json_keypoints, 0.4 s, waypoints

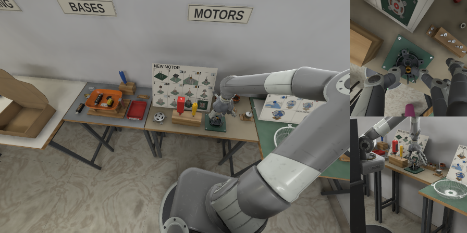R 550 33 75, 2 -3 -100, 59 -81 4, 12, tips 0 -20 175, 30 100 173, 0 15 178, -30 106 172. Base. Camera 9 175 808, 54 14 -83, 26 -97 0
{"arm": {"points": [546.9, 36.5, 194.8, 540.3, 45.5, 74.3, 558.9, 20.0, 75.5], "thumb": [0.0, -19.5, 175.3], "index": [30.3, 100.4, 173.2], "middle": [0.0, 15.4, 178.0], "ring": [-30.3, 105.6, 171.8]}, "base": [0.0, 0.0, 0.000]}

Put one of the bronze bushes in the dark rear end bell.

{"arm": {"points": [547.9, 36.7, 193.5, 544.7, 41.0, 73.2, 556.5, 24.9, 74.0], "thumb": [0.0, -15.8, 174.2], "index": [30.3, 100.1, 173.3], "middle": [0.0, 8.3, 174.8], "ring": [-30.3, 111.0, 167.5]}, "base": [0.0, 0.0, -0.001]}
